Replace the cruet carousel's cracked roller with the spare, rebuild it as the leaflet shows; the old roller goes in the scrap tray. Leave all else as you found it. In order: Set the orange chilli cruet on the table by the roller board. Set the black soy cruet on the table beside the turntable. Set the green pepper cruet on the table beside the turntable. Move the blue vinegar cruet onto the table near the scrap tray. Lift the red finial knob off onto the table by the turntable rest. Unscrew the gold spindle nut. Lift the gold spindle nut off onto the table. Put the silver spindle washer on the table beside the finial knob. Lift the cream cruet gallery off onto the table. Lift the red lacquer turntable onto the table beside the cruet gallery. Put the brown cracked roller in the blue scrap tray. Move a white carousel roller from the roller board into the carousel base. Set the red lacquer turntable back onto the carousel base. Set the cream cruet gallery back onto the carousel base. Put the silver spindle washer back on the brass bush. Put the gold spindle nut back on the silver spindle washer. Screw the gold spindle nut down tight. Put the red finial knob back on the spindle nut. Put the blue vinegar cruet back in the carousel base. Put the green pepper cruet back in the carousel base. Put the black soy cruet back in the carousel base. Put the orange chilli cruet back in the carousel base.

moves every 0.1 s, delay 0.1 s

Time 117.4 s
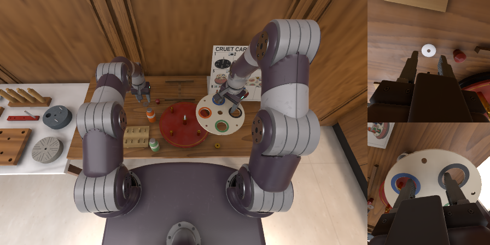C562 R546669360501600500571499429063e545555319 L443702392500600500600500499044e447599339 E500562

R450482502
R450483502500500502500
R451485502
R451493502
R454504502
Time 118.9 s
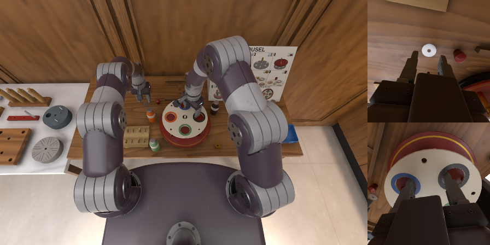C562 R511685362500600500571500429063e524570325 L444702392500600500600500499044e448599339 E500562

R501499499
hold
R501498498
hold
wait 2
R501500500
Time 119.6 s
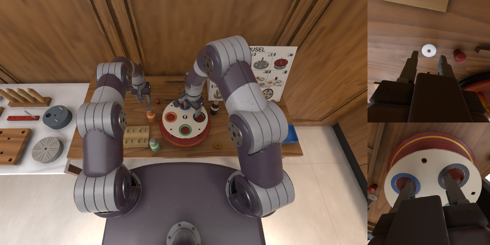C562 R512685362500600500571500429063e524570325 L444702392500600500600500499044e448599339 E500562

R501502500500501501500
R501503500
R501503499
R500503499
R500503499
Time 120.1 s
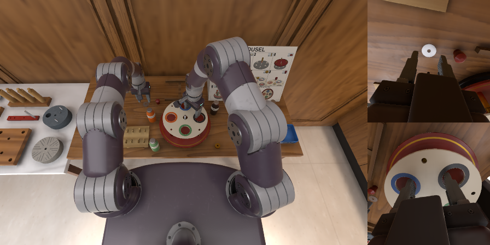C562 R512687362500600500570500429063e524572326 L444702392500600500600500499044e448599339 E500562

R500503499
R501503499500500500500
R501498499
hold
hold
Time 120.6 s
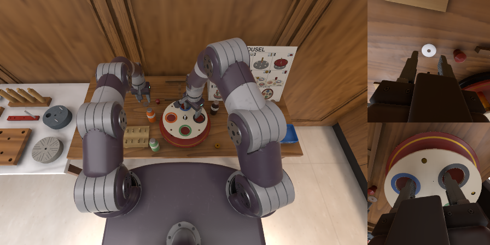C562 R512688362500600499570500429063e524572326 L444702392500600500600500499044e448599339 E500562

hold
hold
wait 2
R501496499
R500495499
R500496500500499500500
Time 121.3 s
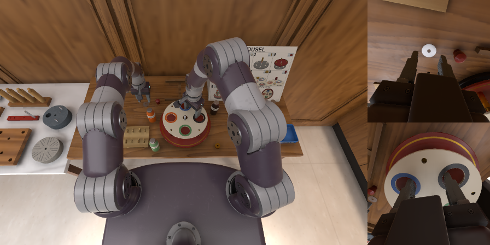C562 R512687363500600500570500429063e524571326 L444702392500600500600500499044e448599339 E500562

R500498500500498500500
R500501499
R500503499
R501504499
R501498499
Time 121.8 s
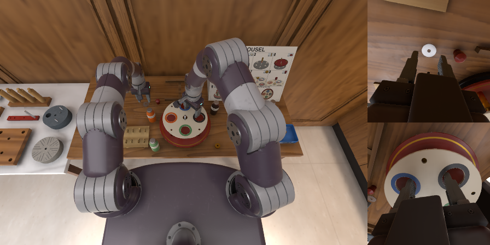C562 R512687363501600499571499430063e523572327 L444702393500600500600500499044e448599339 E500562

hold
hold
hold
hold
R500499498
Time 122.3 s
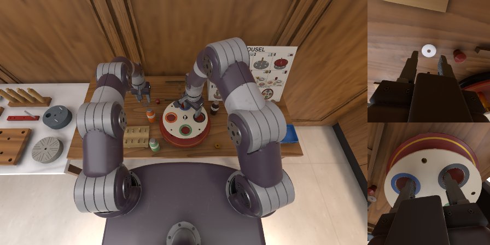C562 R512687363500600500571500430063e524572326 L444702392500600500600500499044e448599339 E500562

hold
R500498499
hold
R501497498500502501500
R502498498500504500500
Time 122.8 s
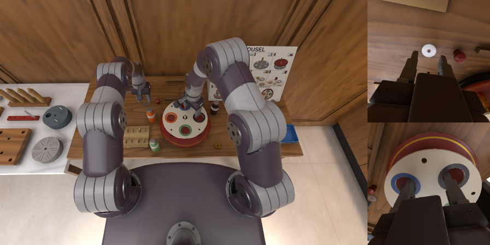C562 R512687362500600500570500428063e524571326 L444702392500600500600500499044e448599339 E500562

R502500498500503500500
R501502498
R500503499
R500504499
R501505499
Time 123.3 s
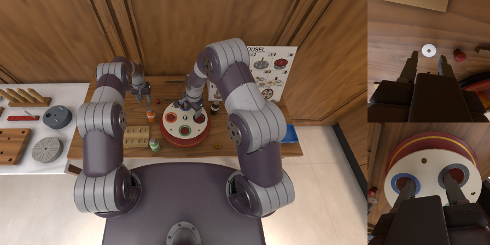C562 R512689362500600500569500427063e524573327 L444702392500600500600500499044e448599339 E500562

R501504499
hold
R500500499
hold
hold
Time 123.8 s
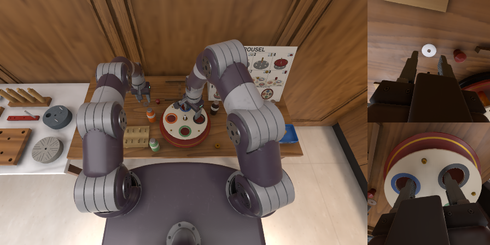C562 R512690362500600499569499427063e523574327 L444702392500600500600500499044e448599339 E500562

R501499499500500500500
hold
hold
hold
R500499499500500500523 L501514499
L501527499
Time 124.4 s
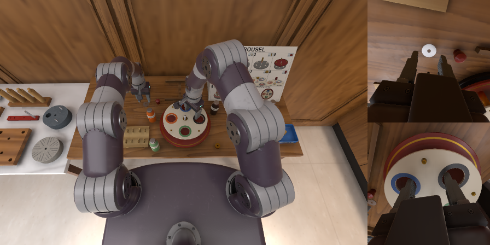C562 R512690362501600499569499427063e523574327 L444702393500600500600500499044e448602340 E500562

L501522500
L501509500
L501503499
hold
L500500499
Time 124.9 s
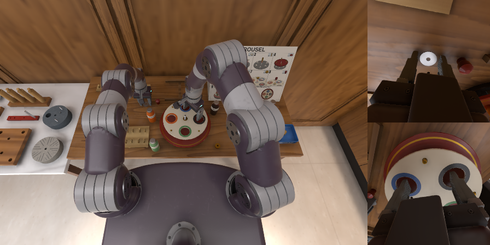C562 R512690362501600499569499427086e523574327 L444711393500600500600500499044e448608340 E500562

L500501499
hold
L500500499500500500483
hold
hold
hold
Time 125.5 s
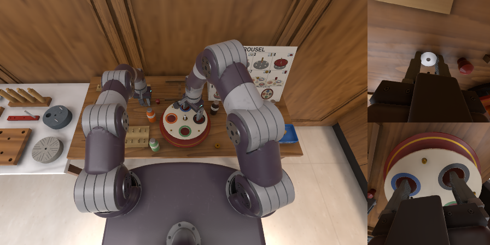C562 R512690363501600499569499427086e523574327 L444711393500600500600500499032e448608340 E500562

R501496499 L501497498
R501479498500499501500 L501480498500500500494
R503462496500496501460 L502460498
R512465485500482500500 L510453493
R522480474500467500500 L520457486
